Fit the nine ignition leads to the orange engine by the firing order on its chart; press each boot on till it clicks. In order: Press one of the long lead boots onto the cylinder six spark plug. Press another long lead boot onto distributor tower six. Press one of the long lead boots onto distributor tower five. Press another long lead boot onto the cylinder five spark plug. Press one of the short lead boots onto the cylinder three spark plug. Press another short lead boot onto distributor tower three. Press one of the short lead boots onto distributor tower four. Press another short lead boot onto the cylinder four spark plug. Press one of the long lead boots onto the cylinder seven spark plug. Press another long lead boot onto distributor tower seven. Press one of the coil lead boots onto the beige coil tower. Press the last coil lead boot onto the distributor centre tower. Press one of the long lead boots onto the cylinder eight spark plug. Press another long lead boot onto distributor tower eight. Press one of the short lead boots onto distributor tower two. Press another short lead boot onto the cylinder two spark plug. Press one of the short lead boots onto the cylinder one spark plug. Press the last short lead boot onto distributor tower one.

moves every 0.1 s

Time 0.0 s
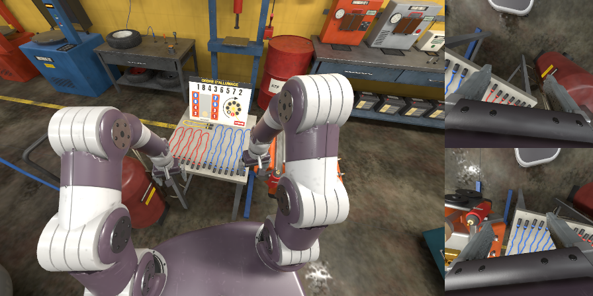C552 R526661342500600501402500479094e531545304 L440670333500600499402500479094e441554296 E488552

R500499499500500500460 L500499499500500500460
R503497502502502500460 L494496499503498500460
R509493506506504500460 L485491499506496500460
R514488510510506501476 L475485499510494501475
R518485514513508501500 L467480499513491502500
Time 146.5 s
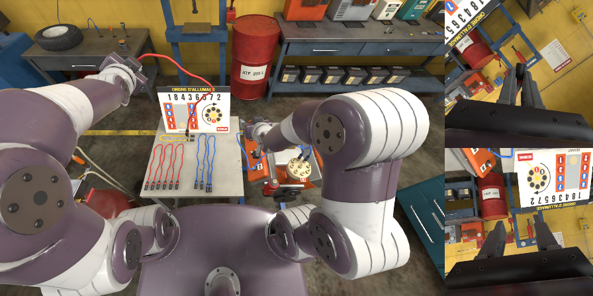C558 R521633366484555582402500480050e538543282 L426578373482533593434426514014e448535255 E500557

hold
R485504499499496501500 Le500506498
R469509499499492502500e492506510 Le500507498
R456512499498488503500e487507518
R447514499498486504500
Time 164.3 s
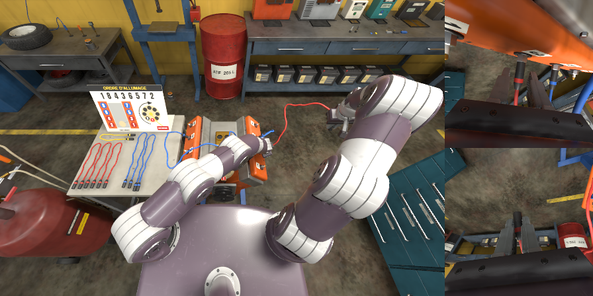C558 R616647371522592533403519513015e570556304 L554709378526585545464465587032e502614314 E500557

L496491494
L494483490
L494478486
L494475482
L495470479
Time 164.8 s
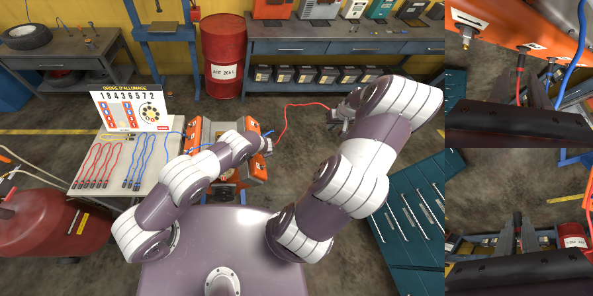C558 R616647371522592533403519513015e570556304 L552699372526585546464465586032e501603311 E500557

L496465480499499501497
L497459484499498500500
Re501502501 L498454488498498500500e498457493
Re501503500 L499452491498498499500e497456494
Re500503500 L499452492498498498500e494460493
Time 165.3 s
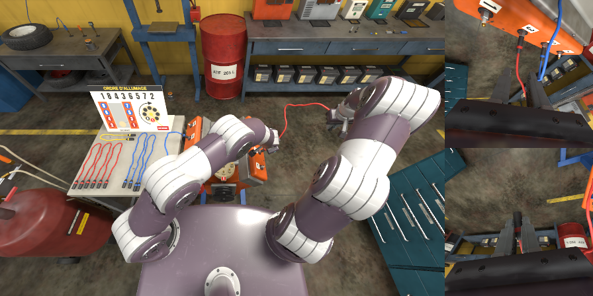C558 R616648372522592533403519513015e570557304 L552676365526586545461467586029e499582305 E500557

L498451492498498497500
L497451492497498496500
L495451492497498495500
L491452493497498494500
L484454495497498494500
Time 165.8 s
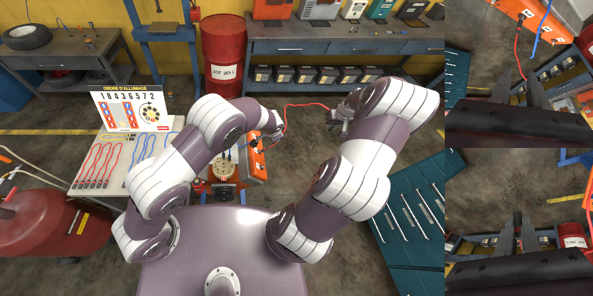C558 R616648372522592533403519513015e570557304 L550651362532585542455474586029e491563300 E500557

L476459496497496494500
L468465498497494495500
L461472499497493495500
L455480501498491496500
L452487503499489497500
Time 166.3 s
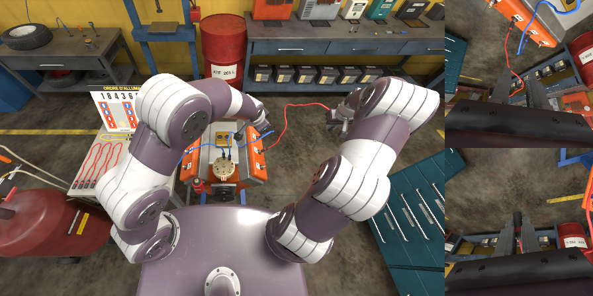C558 R616648372522592533403519513015e571557304 L534637362535583543444482581029e476549294 E500557

L450491504499488497500
R494499498501500500500 L449493504500488497500
R480499495503500500500 L449494505501488498500
R474499493504500500500 L456495504501489498500
R482498494 L474497501500493499500
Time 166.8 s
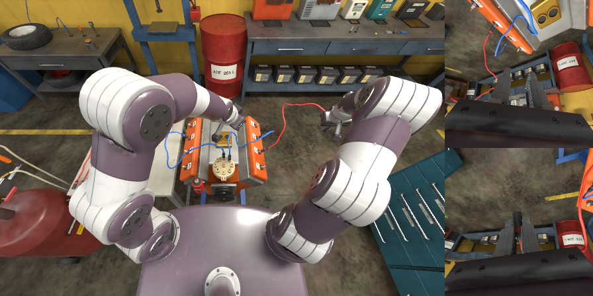C558 R610648370523590537403519514015e567555302 L508633364530581550427486567029e464543288 E500557

L490499500
hold
hold
hold
hold
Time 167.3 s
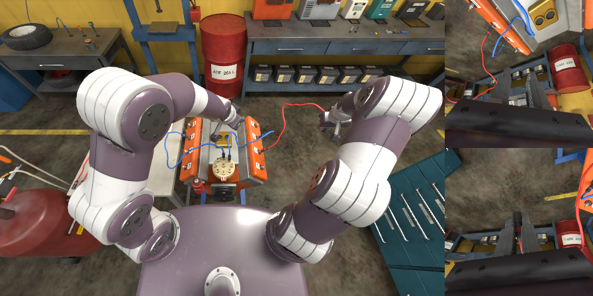C558 R609648370522591536403518514015e566554301 L507634364529581550426485566029e463543288 E500557

R497497497 L496498497
hold
hold
hold
hold
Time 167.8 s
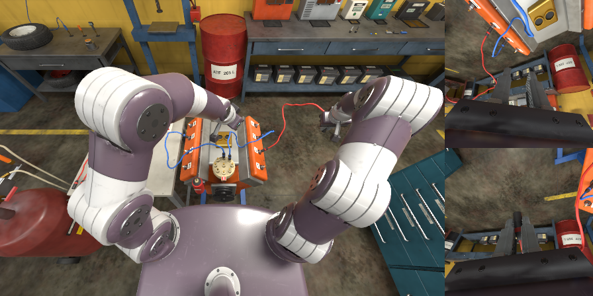C558 R609648370522590536403518514015e567554301 L507634364529581550426485566029e463542288 E500557

R477499494503500500500 L478497501501494498500
R454499489506499501500 L458495503503489497500
R442498486507498502500 L447494502503486497500
R442499486506498502500 L446493502503486497500
R443501488506497503500 L446494503503485497500
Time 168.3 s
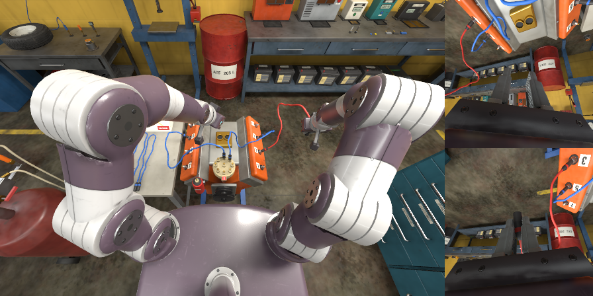C558 R586648365520587546402516513015e557548295 L487631366522577559414487549029e457540284 E500557

R445501489506496504500 L447495504504485497500
R447501489506496504500 L449495503504485497500
R447501490506495504500 L451494501504485498500
R444500490506494504500 L449494499504485498500
R441499488506493505500 L446494498504484498500
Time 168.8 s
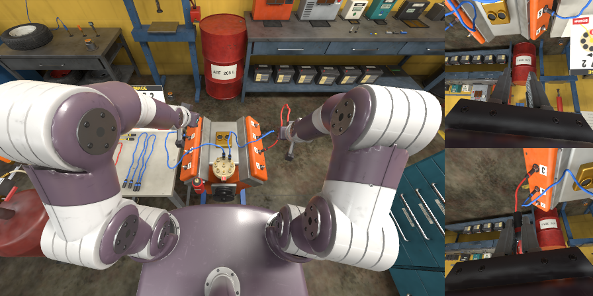C558 R559649359511582556401508507015e547546286 L462629366509572569403490524029e450538278 E500557

R439500488506493505500 L445495497505484498500
R439500488506493503500 L445495496505484498500
R441501488506493502500 L446494495505483499500
R443502488506493502500 L447494495505483499500
R444505488506494502500 L447494494506483499500
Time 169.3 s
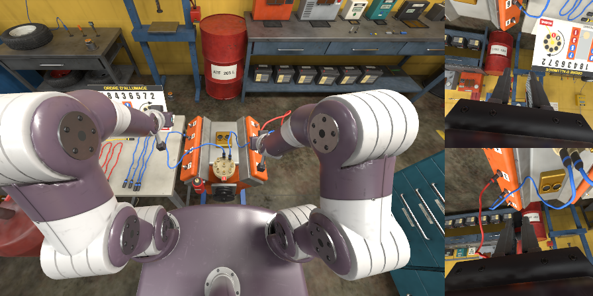C558 R529650353501576565400504497015e537545283 L435626364491566575400493495029e446538274 E500557

R445509487506494502500 L447495494506483499500
R446514488506494503500 L447495494506484500500
R448518489506494504500 L447494494506484500500
R449522489505492503500 L447493493506484500500
R450525491503489502500 L447493493506484500500
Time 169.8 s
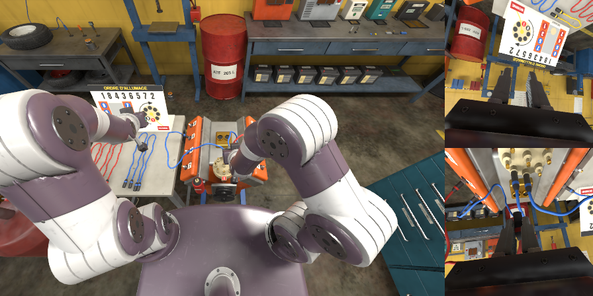C558 R505658348493569572401501488015e522553288 L411624362473559576405497469029e443539274 E500557

R455530498501489501500 L449494493506484501500
R464535508500492501500 L451494493506485501500
R476534515 L458495493505487501500
R488527517 L468496495504490501500
R497516511 L482497496503494501500
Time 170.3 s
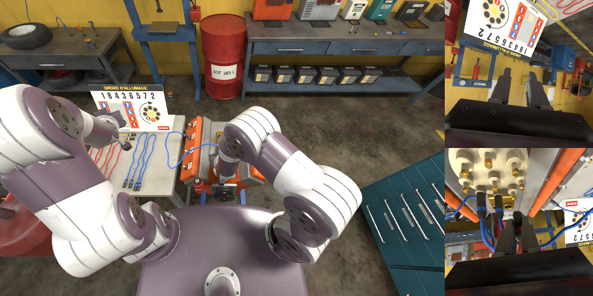C558 R488675353484569571402500478015e509568297 L387622359455551573415500447029e438540276 E500557

R500506504
L500497498
hold
hold
hold
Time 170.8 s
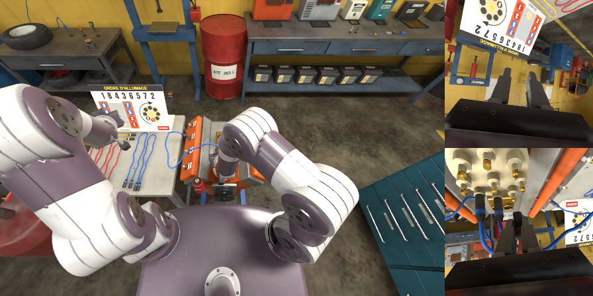C558 R488676354484569571403500478015e508570299 L386621359454550573416500446029e437540277 E500557

R501499500
R502500500 L503500500
R503500500 L504499499
R502500500 L503499499
hold
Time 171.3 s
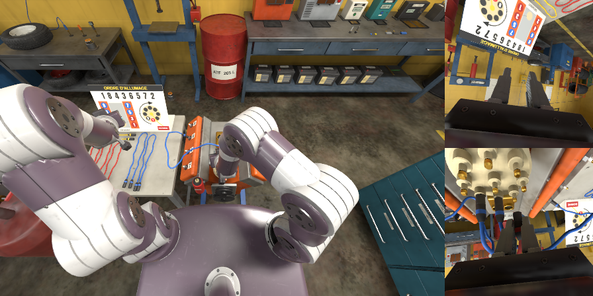C558 R488677354484569571403500478015e509570300 L387621359454550573416500446029e438540277 E500557

hold
R501500499
R502504498
R502509496499500500500
R502511496
R502511496499500499500
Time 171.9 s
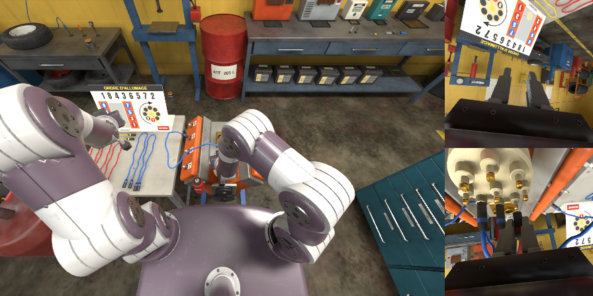C558 R489681353484569570402500478015e508573301 L387621359454550573416500446029e438540277 E500557

R502509498
R501507499500500500500
hold
hold
hold
R501505499
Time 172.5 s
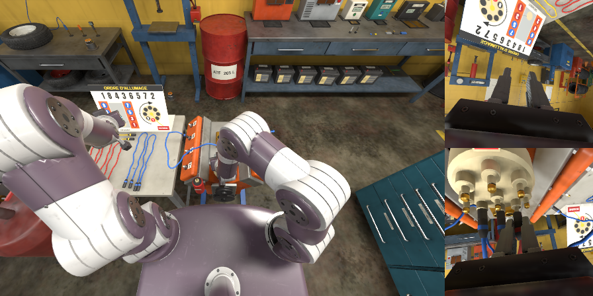C558 R489683353484569570402500478015e507575302 L387621359454550573416500446029e438540277 E500557

R501510499
R501512499
R501512499
R501511499
hold
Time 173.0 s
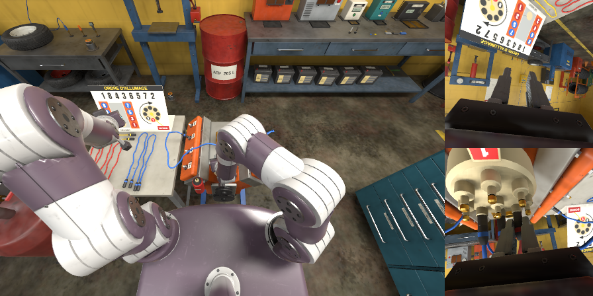C558 R489686354484568571402500478015e505579303 L387621359454550573416500446029e437540278 E500557

R501503499
R501498499
R501497499
hold
hold
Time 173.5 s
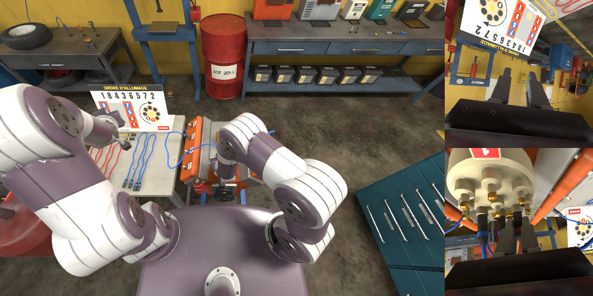C558 R489685353484570570402500478015e506577302 L387621359454550573416500446029e438540277 E500557

hold
R501497498500500500510
R501497498500500500508
hold
hold
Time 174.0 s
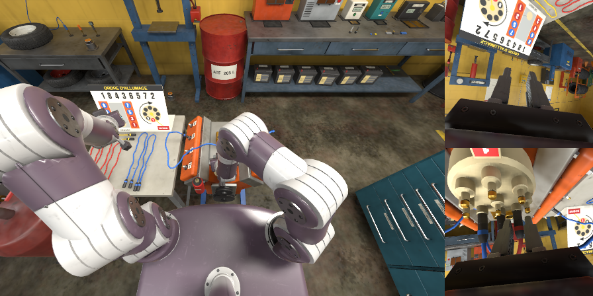C558 R489685353484570570402500478023e506577302 L387621359454550573416500446029e438540277 E500557

R502499498
R503493493
R504485486
R505478479
R507473475
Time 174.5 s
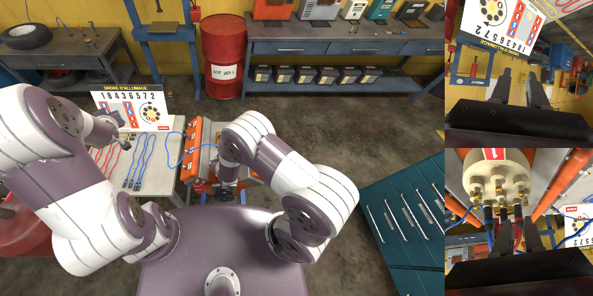C558 R490679347484570570402500478023e508571298 L387622359454550573416500446029e438540277 E500557

R508468472
R510465473501501500507
R518461484501503501500
R528459495501506501500
R536458504502508501500e533466483 Le500501500
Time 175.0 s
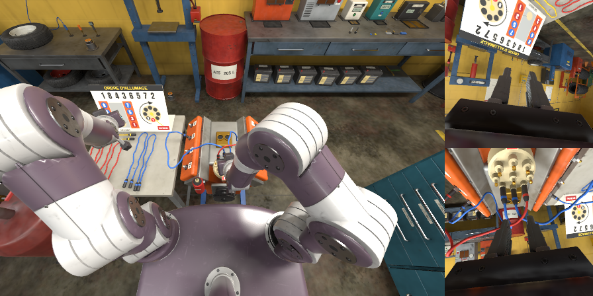C558 R500658338487569571401499483030e518554284 L387622359454550573416500446029e438540278 E500557

R540459509503509501500e533469484 Le500501500
R543462514503510501500
R546467517503512500500
R548473521503513500500
R550478525504514500500
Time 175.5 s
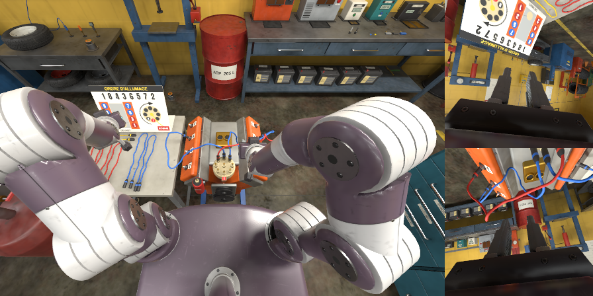C558 R523642347499565576400497501030e535542275 L387622359454550573416500446029e437541277 E500557

R551483528504514499500
R551487529503513499500
R552488529504512499500
R553488527504512499500
R554488523504511499500
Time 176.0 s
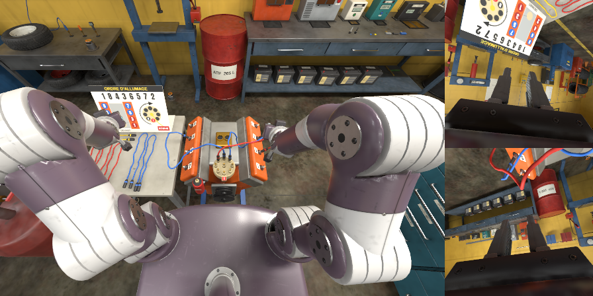C558 R549635361516560578403497522030e541542278 L387622359454550573416500446029e437541277 E500557

R556487518504511498500
R558487511504511498500
R558486505503511498500
R558485497503511498500
R558485491503511497500
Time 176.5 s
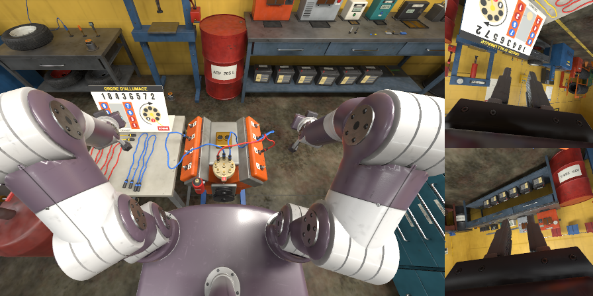C558 R576629365530556577407498537030e547542279 L387622359454550573416500446029e437541277 E500557

R558486487503511497500
R555486485503511497500
R546488487503510497500
R535491490502507497500
R520494494501504498500
